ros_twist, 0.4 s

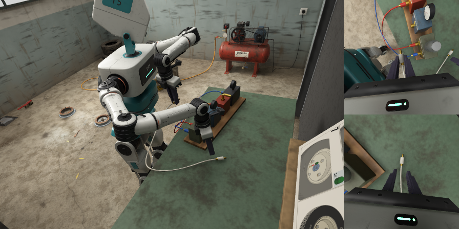R 520 -246 90, 17 7 -98, 37 -93 0, 34. L 294 -47 209, 9 18 -98, 89 -45 1, 16. Base. Camera 641 -958 853, -31 74 -60, 95 30 -11

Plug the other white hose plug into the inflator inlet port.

right_twist: {linear: {x: 0.028, y: 0.016, z: -0.060}, angular: {x: 0.01, y: -0.02, z: 0.03}}
right_gripper: {position: 0.034}
left_twist: {linear: {x: 0.000, y: 0.000, z: 0.000}, angular: {x: 0.00, y: 0.00, z: 0.00}}
left_gripper: {position: 0.000}
cmd_vel: {linear: {x: 0.000, y: 0.000}, angular: {z: 0.000}}
